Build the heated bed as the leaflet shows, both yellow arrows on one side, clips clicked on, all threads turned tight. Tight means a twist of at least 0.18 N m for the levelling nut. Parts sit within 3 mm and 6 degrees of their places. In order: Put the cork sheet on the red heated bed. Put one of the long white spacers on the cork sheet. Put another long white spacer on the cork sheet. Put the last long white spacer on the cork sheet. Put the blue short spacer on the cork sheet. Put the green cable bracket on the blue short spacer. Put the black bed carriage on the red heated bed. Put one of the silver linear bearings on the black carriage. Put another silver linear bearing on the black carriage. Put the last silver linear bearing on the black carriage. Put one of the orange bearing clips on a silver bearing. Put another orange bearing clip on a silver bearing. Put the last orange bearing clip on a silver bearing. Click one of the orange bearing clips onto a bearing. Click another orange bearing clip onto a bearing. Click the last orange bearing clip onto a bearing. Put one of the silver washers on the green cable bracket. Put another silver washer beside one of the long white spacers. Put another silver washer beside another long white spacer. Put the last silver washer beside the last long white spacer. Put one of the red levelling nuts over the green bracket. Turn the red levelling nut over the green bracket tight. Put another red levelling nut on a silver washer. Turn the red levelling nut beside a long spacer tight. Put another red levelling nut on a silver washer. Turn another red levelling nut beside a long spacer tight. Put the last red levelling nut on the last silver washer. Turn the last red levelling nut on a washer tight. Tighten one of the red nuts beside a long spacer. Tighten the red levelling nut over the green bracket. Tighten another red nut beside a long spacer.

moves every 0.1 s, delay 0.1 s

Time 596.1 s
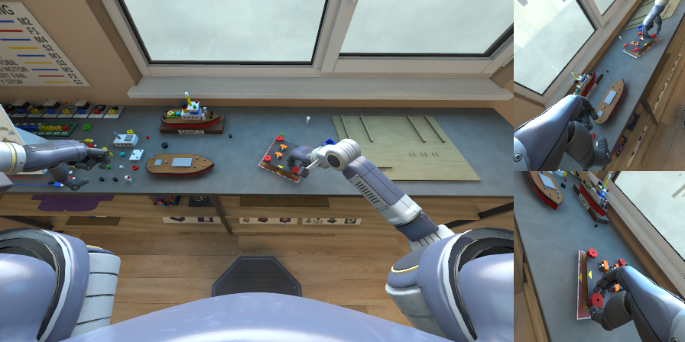C558 R538646345500600500445500584022t515529623i523566625m506566624r490540562l479539556e603608266 L395600310500600500452500412021t517478607i517428608m506457574r490460566l479461560e384592226 E500557

R500501500500503500500i499490497r500500497l500500498
R500502500500505500500t503523492r500501497l500500498
R500502500500509500500
R500501500500513500500i498492498r500501498l500501498
R501501500500515500500
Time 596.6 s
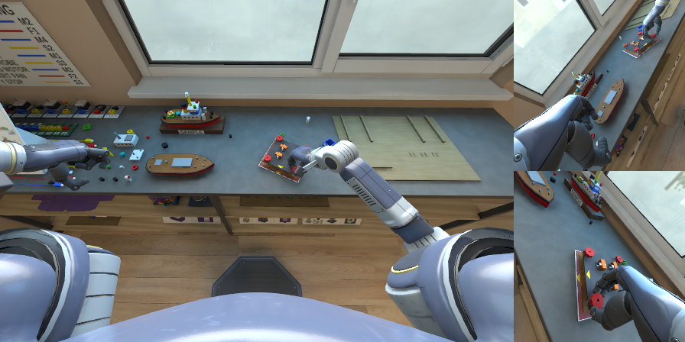C558 R538646345500600500457500590021t513529624i524564624m506565624r490541558l479540553e601611265 L395600310500600500452500412021t517478607i517428608m506457574r490460566l479461560e384592226 E500557

R501501500500515500500e491508499
R501502500500515500500t507523492r499501499l500501499
R501502500500515500500
R502501500500510500500t510523492m499489496r500501499l500501499
hold
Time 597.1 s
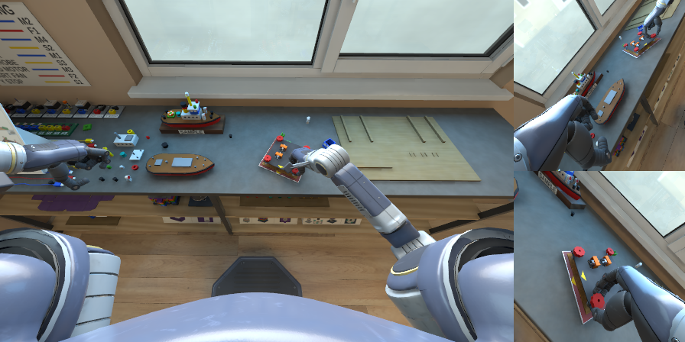C558 R538646345499600500479500598021t510529623i524564625m506566625r490542556l478541551e596614264 L395600310501600500452500412021t517478607i517428608m506457574r490460566l479461560e384592226 E500557

Rt512523492i498492497r500501499
hold
R502501500500502500500
R502501500500509500500
R502501500500516500500t512523492
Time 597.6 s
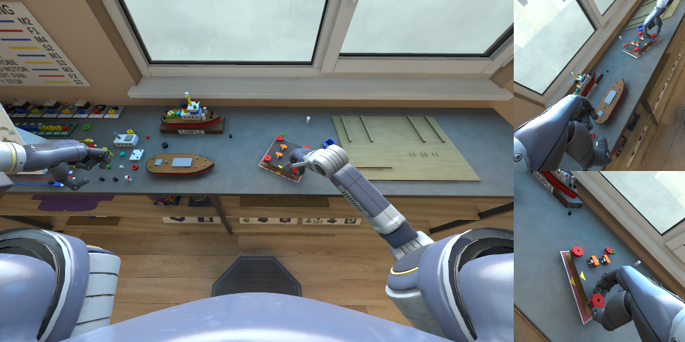C558 R538646345499600500481500598021t511529623i524565624m506566625r490543555l478542551e596615264 L395600310501600500452500412021t517478607i517428608m506457574r490460566l479461560e384592226 E500557

R501501500500519499500
R501501500500518499500e488506507
R501501500500512500500
hold
R500501500
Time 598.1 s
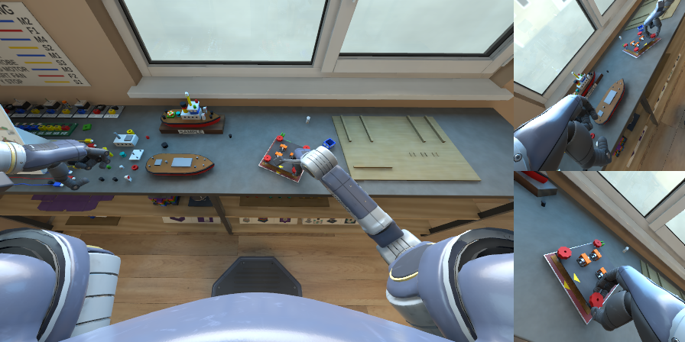C558 R538646345500600500507500600021t512529623i524566625m505565624r490543555l478542551e590618266 L395600310500600500452500412021t517478607i517428608m506457574r490460566l479461560e384592226 E500557

R500501500500501500500t512524492i498489497m500491496
R499501500500502500500
R499501500500506500500
R499501500500510500500
R499501500500512500500
R499501500500511500500
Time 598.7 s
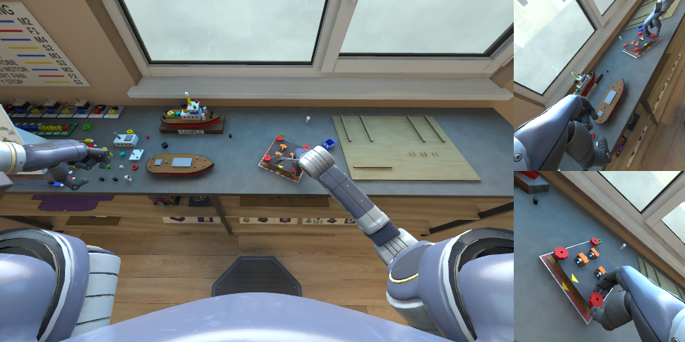C558 R538646345500600500517500599021t513529623i524566625m505564624r490543555l478542551e587619267 L395600310500600500452500412021t517478607i517428608m506457574r490460566l479461560e384592226 E500557

R500501500500507500500
hold
hold
R500500500500507500500t505527489i498488496m500490496
R500500500500513500500t505528489i498487496m500489496
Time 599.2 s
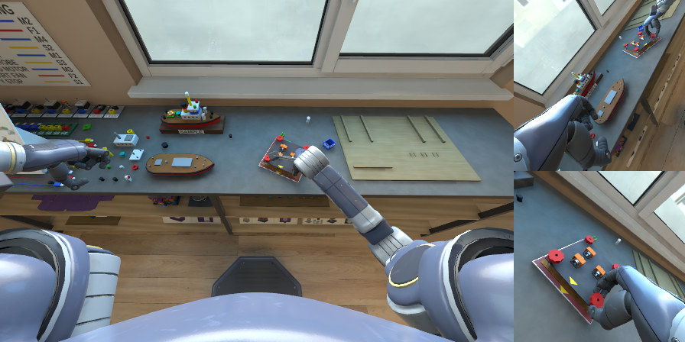C558 R538646345500600500524500597021t518529624i523565625m505564624r490543555l478542551e586620268 L395600310501600500452500412021t517478607i517428608m506457574r490460566l479461560e384592226 E500557

R501501500500515500500t506529489
R501501499501514500500t507529488
R501500499500509500500t508528489i498489496
Rt507526490
Rt500522492i498490497
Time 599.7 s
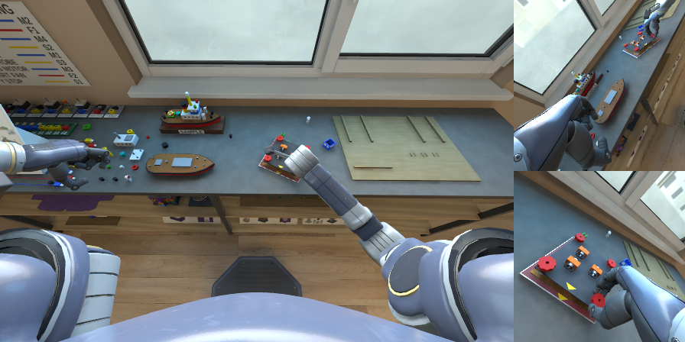C558 R538646345500600500544500590019t521531623i523563624m505566625r490543555l478542551e582621271 L395600310501600500452500412021t517478607i517428608m506457574r490460566l479461560e384592226 E500557

Ri498491497m501488495
R503501499500502500500t499521492
R503501499500507500500t498521492i498491497
R503500498500512500500e495498509
R503500498500514500500
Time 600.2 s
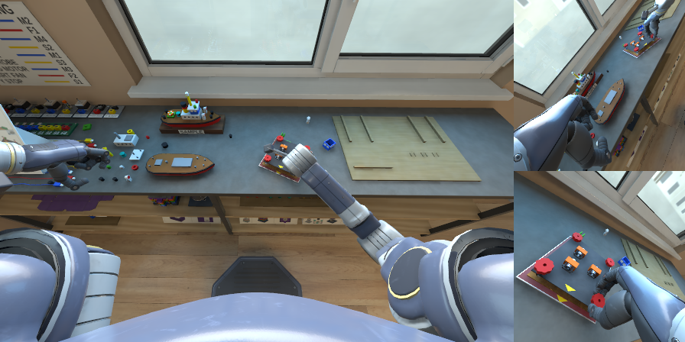C558 R537646345500600500549500587019t519531623i523563624m506567624r490543555l478542551e581621272 L395600310501600500452500412021t517478607i517428608m506457574r490460566l479461560e384592226 E500557

R504501498500514500500t500523492m499486495
R504500498500510500500
Rt502524491
hold
hold
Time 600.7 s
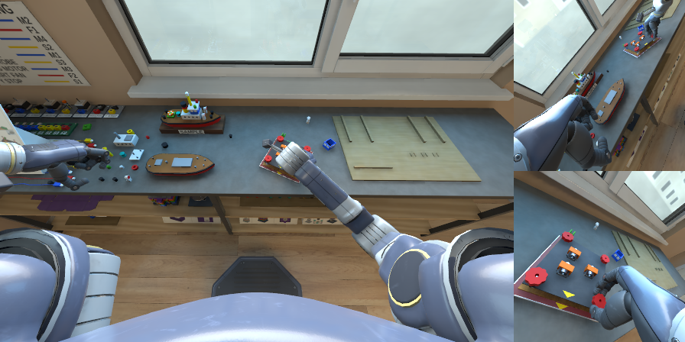C558 R538646345500600501562500579020t515530623i523563624m506568625r490543555l478542551e578620275 L395600310501600500452500412021t517478607i517428608m506457574r490460566l479461560e384592226 E500557

hold
hold
hold
hold
R502500499500494500500t502517494i499495498m500489496
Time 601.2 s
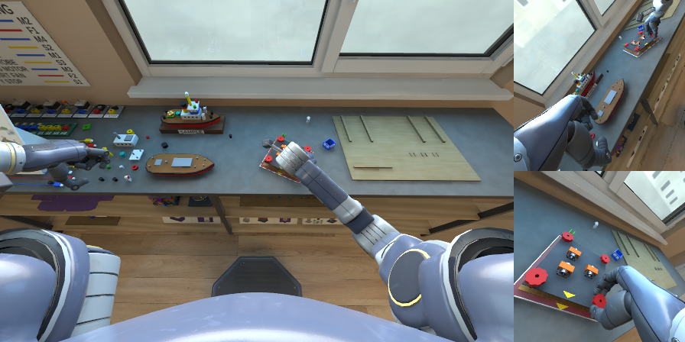C558 R538646345500600501562500578020t515530623i523562624m505568625r490543555l478542551e578620275 L395600310501600500452500412021t517478607i517428608m506457574r490460566l479461560e384592226 E500557

R502500499500488500500t501505499i500499500m500497499
R501498499500490500500t500499500i500501500m500501500
R501495499500495500500
R501491500500497500500t499499500i500501500m500502500
R501488499500497501500t499498500i500503500m500503500
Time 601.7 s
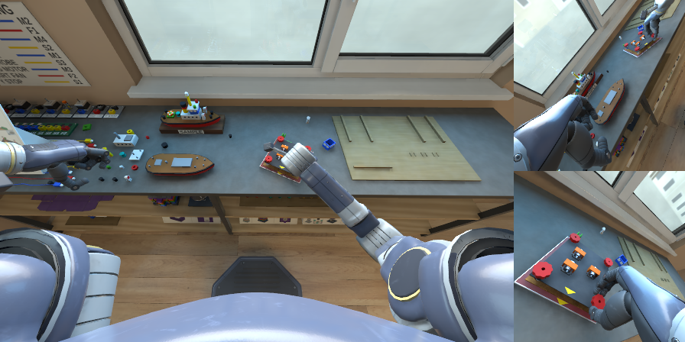C558 R538644345500600500550500586024t516528624i523564624m505569625r490543555l478542551e580620273 L395600310501600500452500412021t517478607i517428608m506457574r490460566l479461560e384592226 E500557

R500488499500491501500t499493500i500506500m500505500r500499502l500499501
R502489500500485500500i500506501m501503500r500498506l501497503e513495499
R505490505500482500500i500505501r500499505l500499504e517492499
R507492511500481500500i501503501r500499503l500499503
R510495517500481500500r500499505l500501504
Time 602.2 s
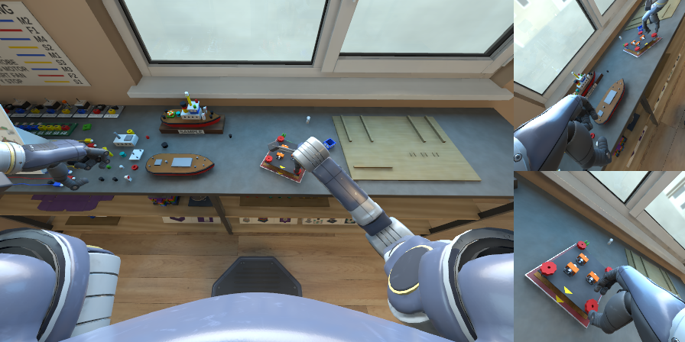C558 R539639347500600500529500596036t514521624i523571625m506573625r490541560l478540554e585618273 L395600310501600500452500412021t517478607i517428608m506457574r490460566l479461560e384592226 E500557

R513498520500481500500i500501500r500499505l501499504
R514499522501482501500i500501500l501499504
R514499522501482501500
R514500522500481500500
R513500522500481500500e515483509
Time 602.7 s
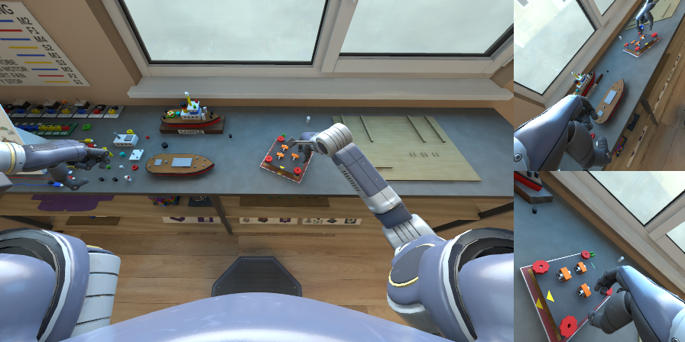C558 R546638360500600499490501599037t514521624i524572625m506573625r490540566l479539559e595611275 L395600310501600500452500412021t517478607i517428608m506457574r490460566l479461560e384592226 E500557

R513499521501482500500
R513499520501482500500
R511500518501481501500
R509502514500481501500
R507505509500481500500
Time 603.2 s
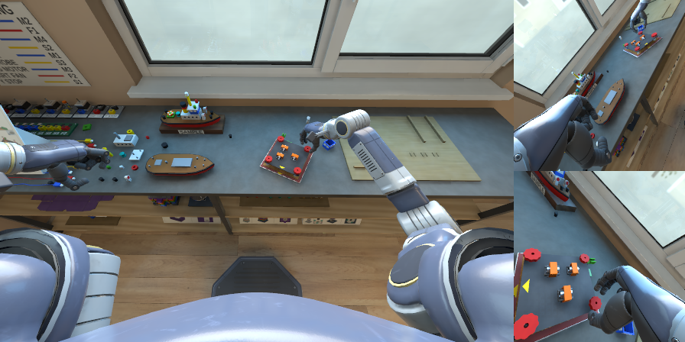C558 R552639370500600500459500591037t514521624i524572625m506573625r490540566l479539559e599604279 L395600310500600500452500412021t517478607i517428608m506457574r490460566l479461560e384592226 E500557

R504508505501481500500
R502508501501482500500
R501505500500483500500
R500502499500489500500
hold
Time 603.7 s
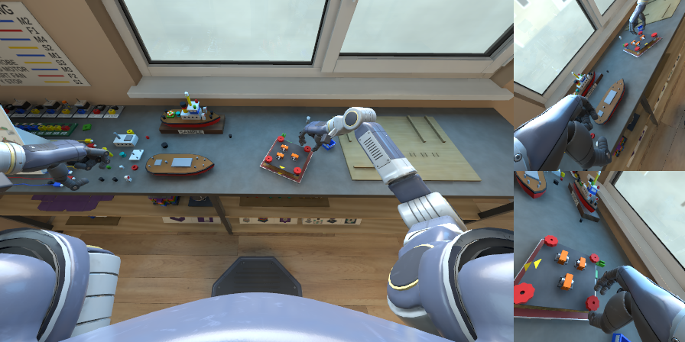C558 R553642372500600500432500573037t514521624i524572625m506573625r490540566l479539559e599601283 L395600310500600500452500412021t517478607i517428608m506457574r490460566l479461560e384592226 E500557

hold
hold
hold
R501503498
R502506498500499500500m500501500
R502507498t501506500i500497500m500497500
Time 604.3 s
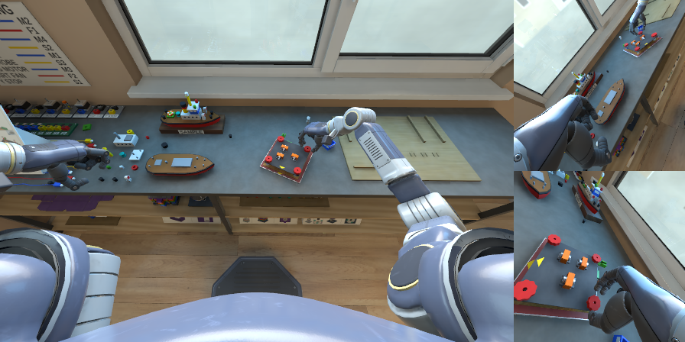C558 R553643372500600500431500572037t514521624i524572625m506573625r490540566l479539559e599601283 L395600310500600500452500412021t517478607i517428608m506457574r490460566l479461560e384592226 E500557

R501506499500498500500t501502500
R500504499t500503500i500497500m500496500
R500502499t501507499i500496499m500497499
Rt500501500i500499500m500499500
Rt501507499i499496499m500496499
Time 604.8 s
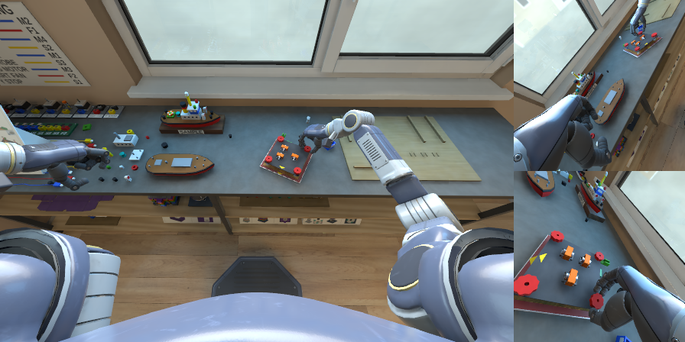C558 R553646372500600500429500571027t515526624i524568625m506569624r490540566l479539559e599602283 L395600310500600500452500412021t517478607i517428608m506457574r490460566l479461560e384592226 E500557

Rt501513497i499493499m500493499r500500497l501500497
Rt502521494i499490498m500490497
Rt502523492i499489497m499489496r500500497
R500500499500501500500t502525491i499487496m499487495r500500497l501500497
R500501499500502500500t502525491e502498500
R500501500501503500500r500500497
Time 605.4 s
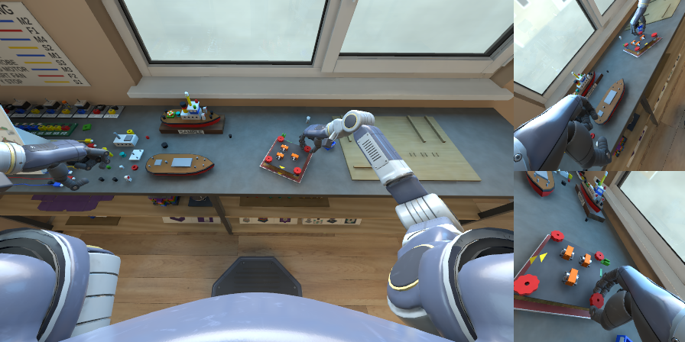C558 R553646372500600500430500572021t516529623i524565625m506566624r490540562l479539555e599602282 L395600310500600500452500412021t517478607i517428608m506457574r490460566l479461560e384592226 E500557

R500501500500505500500m500488496r500500497l500500498
R500501499500510500500
R500501499500515500500
R500501500500517500500r500501498l500501499
R501501500500517500500
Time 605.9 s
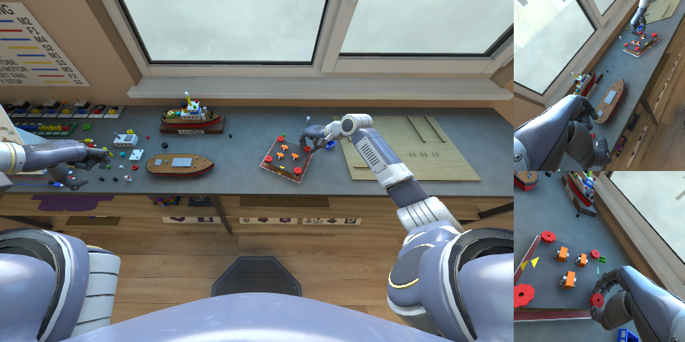C558 R553646372500600500444500583021t513529623i525564625m506566625r491539558l479539553e599604280 L395600310500600500452500412021t517478607i517428608m506457574r490460566l479461560e384592226 E500557

R501501500500517500500
R501501500500518500500t508524492i497490497r499501499l500501499
R502501500500518500500t509523492i497491497m500489495
R502501500500518500500t510522493m500489496r499502499l500501499e496504499
R502501500500518499500t510521494i498492498l500501499
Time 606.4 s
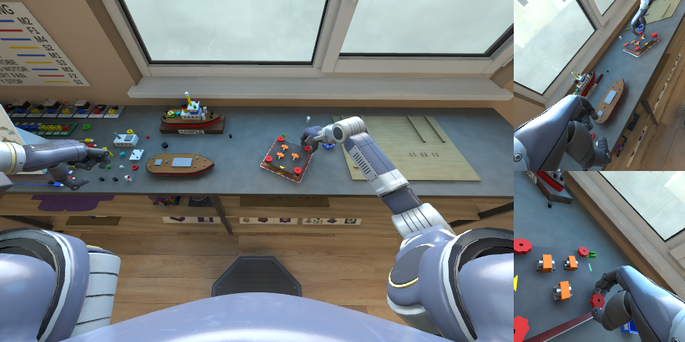C558 R553646372499600500472500596021t511529623i524563624m506566625r490541557l478541551e597607278 L395600310501600500452500412021t517478607i517428608m506457574r490460566l479461560e384592226 E500557

R502501500500517499500
R502501500500511500500t511520494m499489496r500501500
R502501500500505500500m499490496
Rt511519494i498493498
Rm499491497
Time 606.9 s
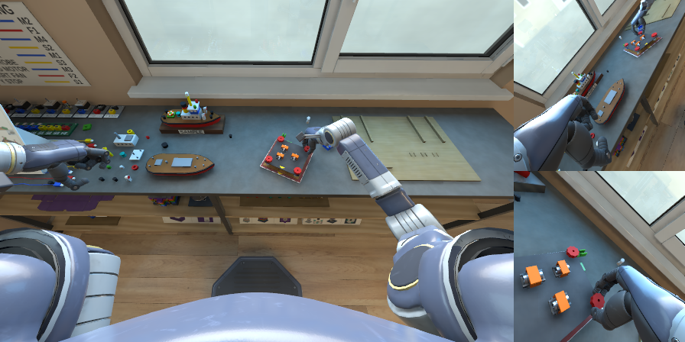C558 R553646372500600500491500600021t513528624i524563625m506566625r490543556l478542551e595608279 L395600310501600500452500412021t517478607i517428608m506457574r490460566l479461560e384592226 E500557

R502501500500500500500t507514496i498495498m499493497
R502501499500494500500t502505499i499498499m500498499
R502500499500489500500t500499500i500501500m501501500
R502498500500491500500t499498500i500502500m501502500
R502496500500495500500i500501500
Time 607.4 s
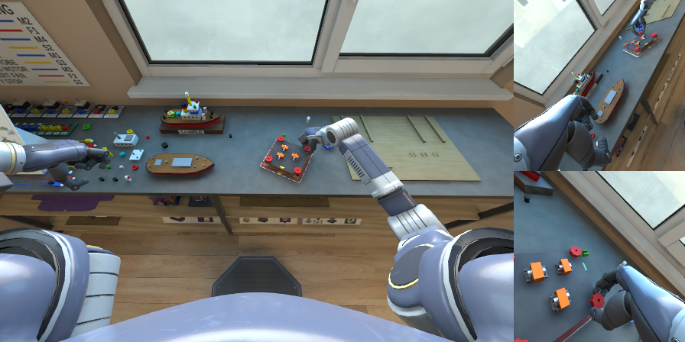C558 R553646372500600500482500598023t513527624i524565625m506567625r490543556l478542551e596608278 L395600310501600500452500412021t517478607i517428608m506457574r490460566l479461560e384592226 E500557

R501491499t499498500i500502500m500502500
R500487499500497500500t500494500i500505500m500505500r500499502l500499501
R499485500500492500500t502495500i500506500m500504500l500499503
R495485502500487500500r500498506l501498506
R484490508500484500500r500499504e501485517
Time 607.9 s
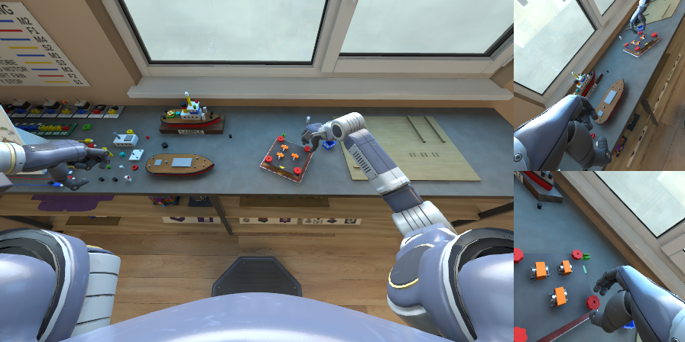C558 R553640372500600500470500595036t513521624i524571625m507572625r490542558l478541552e598604281 L395600310500600500452500412021t517478607i517428608m506457574r490460566l479461560e384592226 E500557

R473495513500484500500m500500501l500499502e494485525
R467498516500484500500r500500502l500500502e487487528
R465499517500484501500r500500502e482488528
R466499517501484501500
R468499516501484500500r500500502l501500502
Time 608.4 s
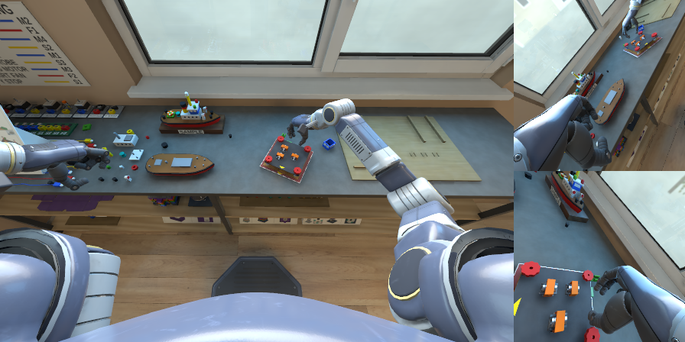C558 R537638380500600499442500581037t514521624i524573625m507573626r490541563l478539557e591596295 L395600310500600500452500412021t517478607i517428608m506457574r490460566l479461560e384592226 E500557

R473502513500484500500r500500502
R480505509500484500500
R489508504501485501500r500499501l500500501
R497509501501486501500
R501506499501491500500
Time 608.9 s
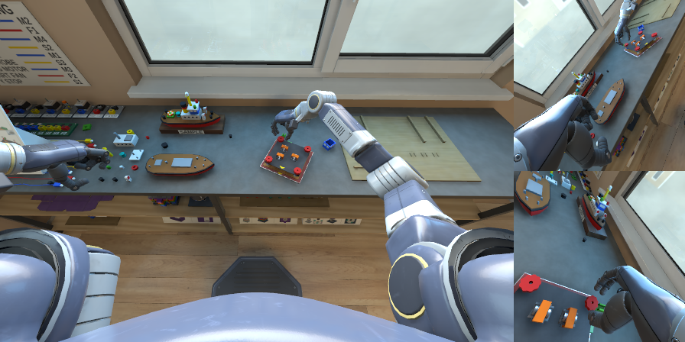C558 R526641386500600500422500563037t514521624i524573625m507573626r490541565l479539559e583593302 L395600310501600500452500412021t517478607i517428608m506457574r490460566l479461560e384592225 E500557

hold
R501499499500499500500
hold
hold
hold
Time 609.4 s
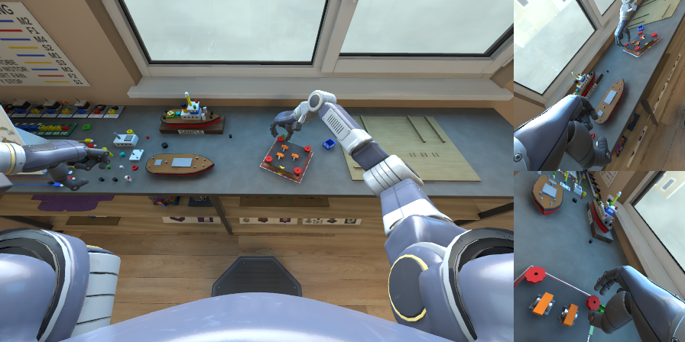C558 R526642386500600500417500556037t514521624i524573625m507573626r490540566l478539560e581593303 L395600310501600500452500412021t517478607i517428608m506457574r490460566l479461560e384592226 E500557

hold
hold
R502499498
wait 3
R500503499
R500505499t501502501i500499501m500499500
R501506499t501506500i499498500m499496499l500500499
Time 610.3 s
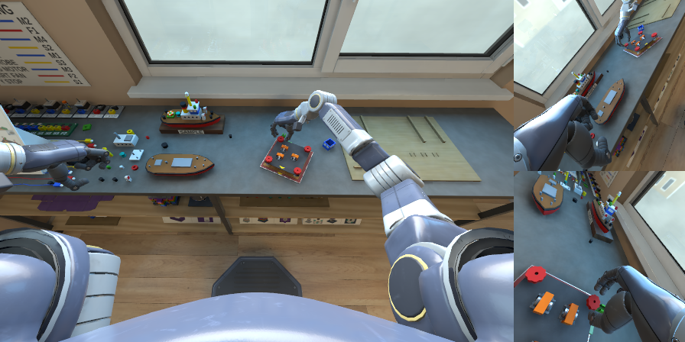C558 R526643386500600500417500556037t514521624i524573625m507573626r490540566l478539560e581594303 L395600310501600500452500412021t517478607i517428608m506457574r490460566l479461560e384592226 E500557

R501506499500499500500t501502500i500498500l501500500
R501504499t500504499i500497499
R500502499t501513497i499493499m500494498r500501498l501500498
Rt500503500i500499500m500499500r500501500l500499500
Rt501511498i499496500m500495499r500501499l500500499
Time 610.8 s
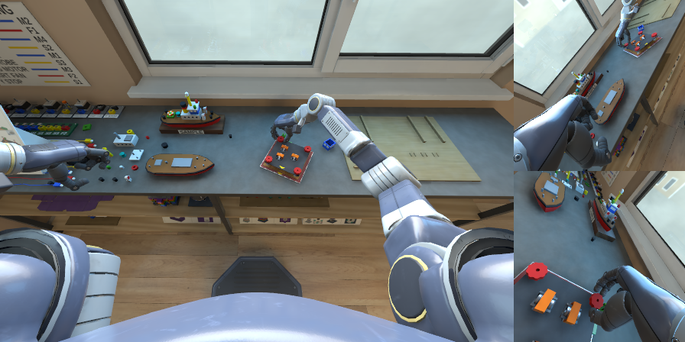C558 R526646386500600500417500555024t515528623i523567624m506567624r490540565l479539558e580594303 L395600310501600500452500412021t517478607i517428608m506457574r490460566l479461560e384592226 E500557

Rt502520494i499493498m500491497r500500497l500500498
Rt502524492i499490497m500489496r500500497
Rt502525491i499489497m500487495r500500497l501501497
R500500500t502525491r500500497
R500501500500502500500l501501498
R500501499500503500500r500500497l500500498
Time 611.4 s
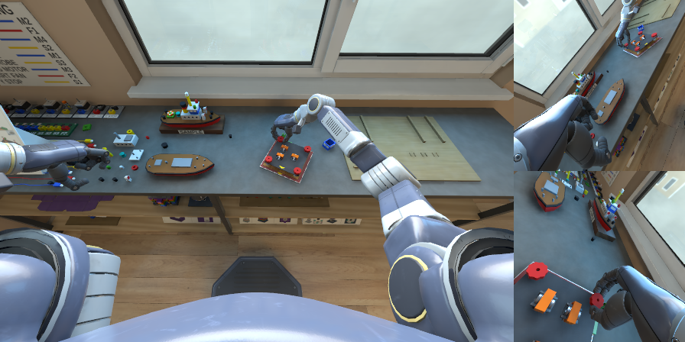C558 R526646386500600500417500555022t516529624i523565624m506566624r490541561l479540555e580594303 L395600310500600500452500412021t517478607i517428608m506457574r490460566l479461560e384592226 E500557

R501501499500505500500m499488496l500500498
R501502499500510500500e506501497
R500502499500515500500r500501498l500501498
R501501500500517500500
R501501500500517500500
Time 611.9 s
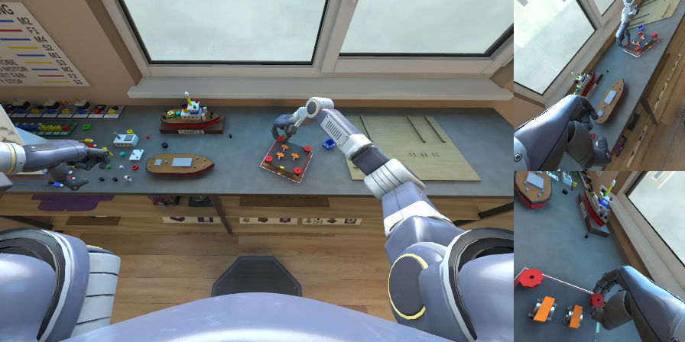C558 R526646386500600500428500570021t513529624i524565624m506566624r490541558l479541552e583596301 L395600310501600500452500412021t517478607i517428608m506457574r490460566l479461560e384592226 E500557

R501501500500518500500t506525490m500487495r499501499l500501499
R501501500500518500500
R501501500500518500500t508526491r499501499
R502501500500518500500
R502501500500518500500
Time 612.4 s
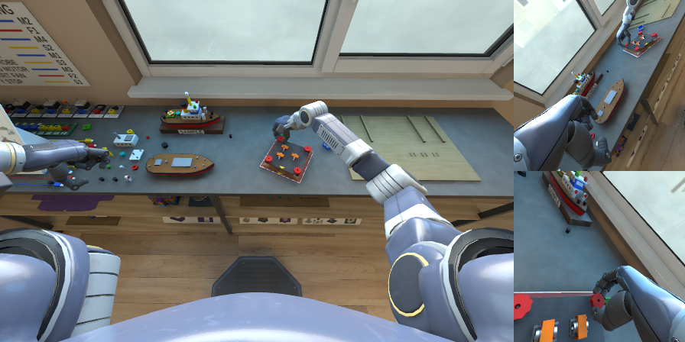C558 R526646386500600500454500589021t511529623i524564624m506566625r490542556l478542551e584598299 L395600310501600500452500412021t517478607i517428608m506457574r490460566l479461560e384592226 E500557

R502501500500517500500t509525491r500501500e497501501
R502501500500511500500
hold
Rt510525491i498492498
hold
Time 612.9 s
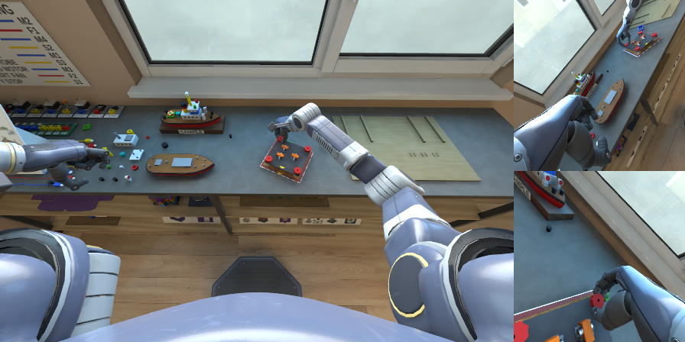C558 R526646386499600500471500596021t512529623i524564624m506566625r490543556l478542551e583598299 L395600310501600500452500412021t517478607i517428608m506457574r490460566l479461560e384592226 E500557

hold
R502501500500504500500t510524492m500488496
R502501500500506500500
R502501500500505499500t510523492i498493498
hold
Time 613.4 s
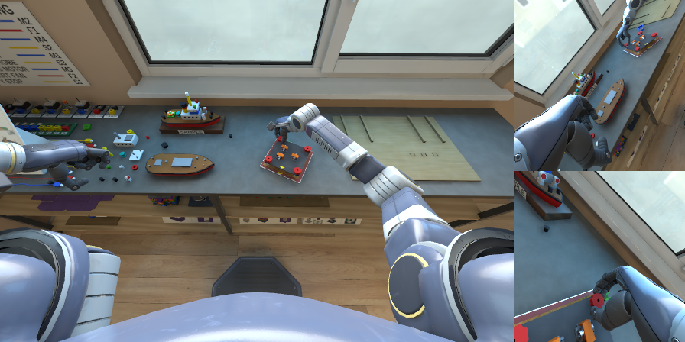C558 R526646386499600500475500597021t514529624i524564625m507566625r490543556l478542551e582598299 L395600310501600500452500412021t517478607i517428608m506457574r490460566l479461560e384592226 E500557

Rt509522493m499489496
Rt508521493i498494498
hold
R502501500500504500500
R502501500500506500500t508524491i499492497m500488495
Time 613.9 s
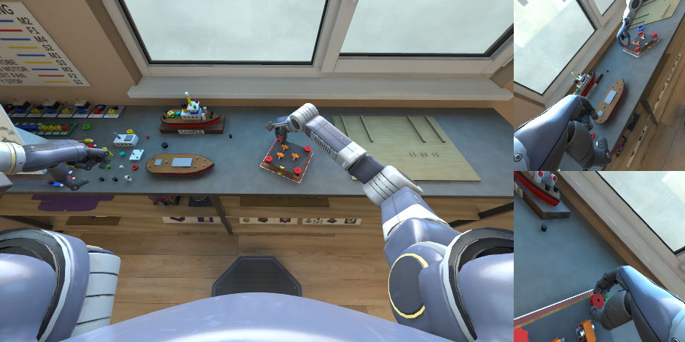C558 R526646386500600500476500597022t515529624i523565625m506566625r490543556l478542551e582599299 L395600310501600500452500412021t517478607i517428608m506457574r490460566l479461560e384592226 E500557

R502501500500505500500t508527490i499491497m500487494
Rt508528489m499486494
Rt509529488i498490497
Rm499486494
R502501500500500500500t507522492i498493498m500489496
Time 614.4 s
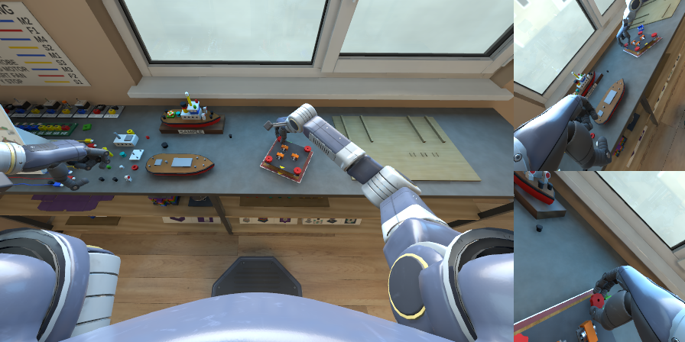C558 R526646386500600500480500598021t515529624i524564624m506566624r490543556l478542551e582599299 L395600310501600500452500412021t517478607i517428608m506457574r490460566l479461560e384592226 E500557

R502501500500494500500t502508498i499497499m500496499
R502500500500489500500t500499500i500501500m500501500
R502498499500491500500t500498500i500502500m500502500
R502496499500496500500t499500500i501500500m500501500
R501491499500498500500t499499500i500501500m500501500
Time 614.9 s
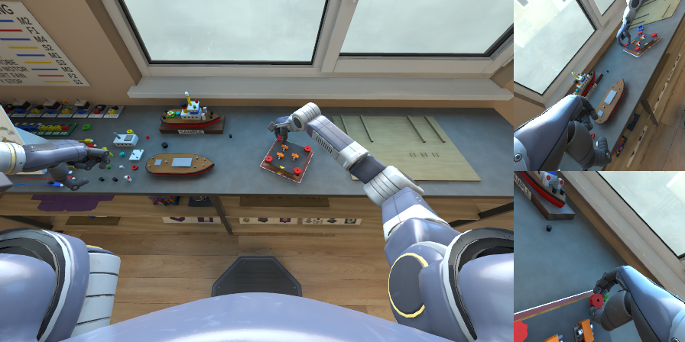C558 R526645386500600500468500595025t515527624i524567624m506568625r490543556l478542551e583598299 L395600310501600500452500412021t517478607i517428608m506457574r490460566l479461560e384592226 E500557

R501487498500497500500t500494500i500505500m500505500r500499501l500499501
R499484495500492500500i499507500r500500503
R495483489500487500500i500505501r500499504l501498505e508492501
R489489476500485500500i500502501r500499503l501499503e510498495
R483496464500484500500r500497504l500499503e510507489
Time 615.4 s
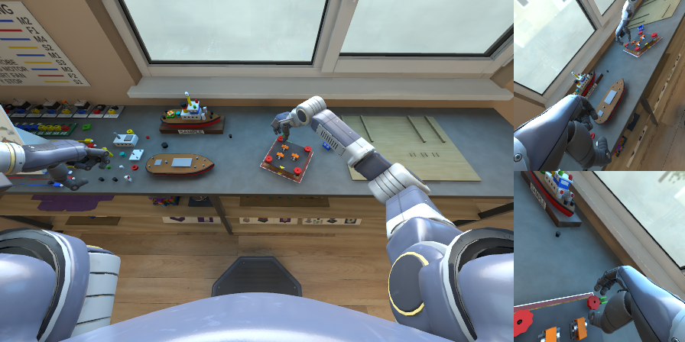C558 R524638382500600500455500589037t515521624i524573625m506573625r490542560l478540554e587596298 L395600310501600500452500412021t517478607i517428608m506457574r490460566l479461560e384592226 E500557

R479500458500484501500r500498504l500499505e508510487
R479500458500485501500t500500501
R482501462499485500500r500500502
R485504469499484500500r500500502
R491508481500484500500
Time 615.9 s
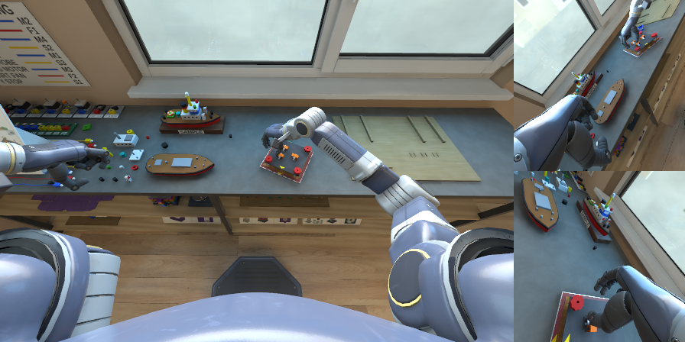C558 R513639362500600500431500572037t515520625i524573625m506573625r490540564l478539559e590601292 L395600310501600500452500412021t517478607i517428608m506457574r490460566l479461560e384592226 E500557

R497511492500486500500
R500508498499491501500
hold
R501499499500500500500
hold
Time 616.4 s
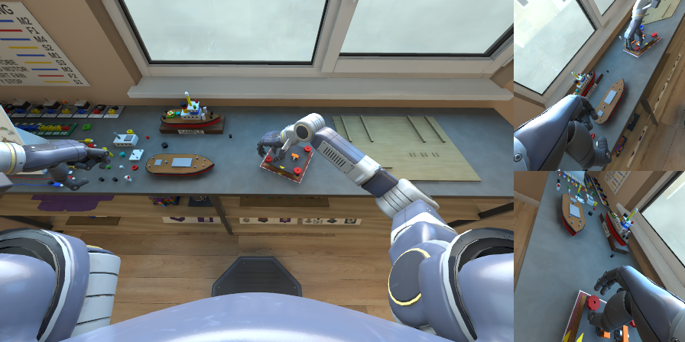C558 R512642358500600500419500559037t515521625i524573625m506573625r490540566l478539560e590601292 L395600310501600500452500412021t517478607i517428608m506457574r490460566l479461560e384592226 E500557

hold
R501503500
R502506500t500502500m500501501
R501507499500499500500t500507499i499497500m500499500r500501500
R501505499t500504500i500496500m500497501
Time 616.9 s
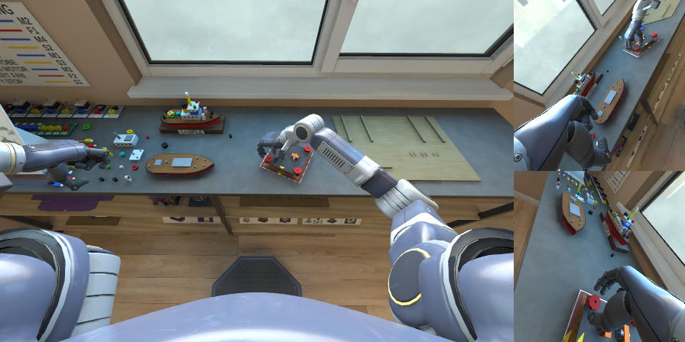C558 R512644358500600500419500559037t515521625i524573625m506573625r490540566l478539560e590602291 L395600310501600500452500412021t517478607i517428608m506457574r490460566l479461560e384592226 E500557

R501503499500499500500t500506499m500497500
R501502499t501515496i499492498m500492498r500500498l501501498
Rt500499500i500499500m500498500r500500501l501500500
Ri500501500
Rt500501500i500499500m500499500r500500501
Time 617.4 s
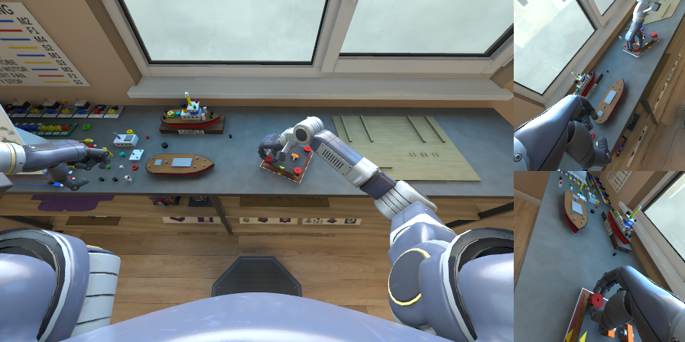C558 R512646358500600500419500558026t515527624i524567625m506568625r490540565l479539559e589603291 L395600310500600500452500412021t517478607i517428608m506457574r490460566l479461560e384592226 E500557

Rt502516496i499493498m500493497r500500498l500500498
R501500499t503527491i498487497m500487495r500500497
Rt503530489i498487496m500487495r500500497l501500497
Ri498486496r500500497l501501497
R500500499501501500500m499487495r500500497
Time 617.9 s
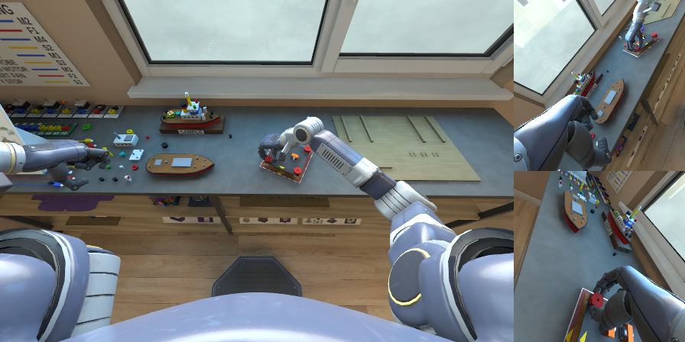C558 R512646358500600500419500558021t515529624i523565625m506566624r490540562l479539556e589603291 L395600310500600500452500412021t517478607i517428608m506457574r490460566l479461560e384592226 E500557

R500500499501502500500r500500497l500500498e502498501
R500501500500503500500r500500497l500500498
R500501500500505500500
R501501500500510500500i499488496m500488496r500501497l500501498
R501501500500516500500t505527490m500489496l500501498
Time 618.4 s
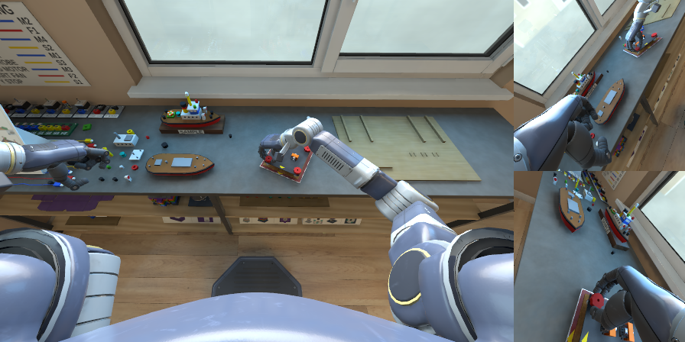C558 R512646358500600500423500563021t513529624i523565625m505566624r490540559l479540553e590602291 L395600310501600500452500412021t517478607i517428608m506457574r490460566l479461560e384592226 E500557

R501501500500518500500t505526491
R501501500500519500500t506525491i498490497r500501499l500501499
R501501500500519500500t508524492m500489496l500501499
R502501501500519500500t509523492i498491497r499501499
R502501501500519500500t510522493i498492498r499501499
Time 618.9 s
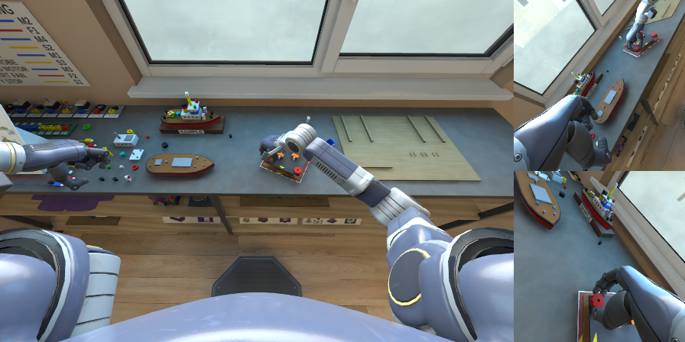C558 R512646358500600500450500586021t510529624i525564624m506567625r490542556l478542551e586608288 L395600310501600500452500412021t517478607i517428608m506457574r490460566l479461560e384592226 E500557

R502501500500519500500t511522493m499489496r499502499e491506500
R502501500500519500500
R502501500500518500500
R501501500500512500500t511521493i497491497m500491497
Rt511520494m500492497
